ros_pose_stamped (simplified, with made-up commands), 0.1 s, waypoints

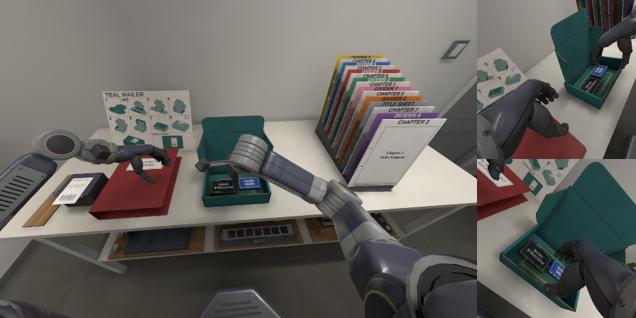R 464 -16 934, -3 0 -100, 99 13 -3, 62, tips 15 8 125, 21 85 125, 4 84 125, -12 86 122, -28 86 109. L 486 228 972, -9 -34 -94, -85 51 -10, 58, tips 15 -11 124, 20 -85 125, 4 -84 125, -12 -85 122, -27 -86 109. Base. Head -5 44. Camera 115 -5 1372, 71 -6 -70, -8 -100 0
right_pose: {position: {x: 0.4644, y: -0.0161, z: 0.9339}, orientation: {x: -0.659, y: -0.752, z: 0.007, w: 0.012}}
right_gripper: {position: 0.0615}
right_thumb: {thumb_x: 0.0152, thumb_y: 0.0080, thumb_z: 0.1249}
right_index: {index_x: 0.0211, index_y: 0.0848, index_z: 0.1255}
right_middle: {middle_x: 0.0038, middle_y: 0.0842, middle_z: 0.1254}
right_ring: {ring_x: -0.0123, ring_y: 0.0857, ring_z: 0.1219}
right_little: {little_x: -0.0276, little_y: 0.0857, little_z: 0.1094}
left_pose: {position: {x: 0.4859, y: 0.2281, z: 0.9723}, orientation: {x: 0.479, y: -0.860, z: 0.126, w: 0.125}}
left_gripper: {position: 0.0585}
left_thumb: {thumb_x: 0.0153, thumb_y: -0.0109, thumb_z: 0.1244}
left_index: {index_x: 0.0205, index_y: -0.0847, index_z: 0.1253}
left_middle: {middle_x: 0.0043, middle_y: -0.0842, middle_z: 0.1253}
left_ring: {ring_x: -0.0122, ring_y: -0.0846, ring_z: 0.1219}
left_little: {little_x: -0.0273, little_y: -0.0855, little_z: 0.1094}
base: {forward: 0.0000, left: 0.0000, turn_left: 0.000}
head: {pan: -0.082, tilt: 0.772}

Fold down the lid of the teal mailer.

right_pose: {position: {x: 0.4564, y: -0.0452, z: 0.9399}, orientation: {x: -0.646, y: -0.762, z: -0.012, w: 0.050}}
right_gripper: {position: 0.0609}
right_thumb: {thumb_x: 0.0149, thumb_y: 0.0078, thumb_z: 0.1250}
right_index: {index_x: 0.0211, index_y: 0.0826, index_z: 0.1257}
right_middle: {middle_x: 0.0037, middle_y: 0.0831, middle_z: 0.1256}
right_ring: {ring_x: -0.0123, ring_y: 0.0826, ring_z: 0.1219}
right_little: {little_x: -0.0277, little_y: 0.0844, little_z: 0.1090}
left_pose: {position: {x: 0.4971, y: 0.2195, z: 0.9738}, orientation: {x: 0.474, y: -0.856, z: 0.136, w: 0.154}}
left_gripper: {position: 0.0490}
left_thumb: {thumb_x: 0.0153, thumb_y: -0.0208, thumb_z: 0.1234}
left_index: {index_x: 0.0205, index_y: -0.0798, index_z: 0.1253}
left_middle: {middle_x: 0.0043, middle_y: -0.0828, middle_z: 0.1245}
left_ring: {ring_x: -0.0122, ring_y: -0.0830, ring_z: 0.1219}
left_little: {little_x: -0.0272, little_y: -0.0847, little_z: 0.1093}
base: {forward: 0.0000, left: 0.0005, turn_left: 0.000}
head: {pan: -0.077, tilt: 0.766}
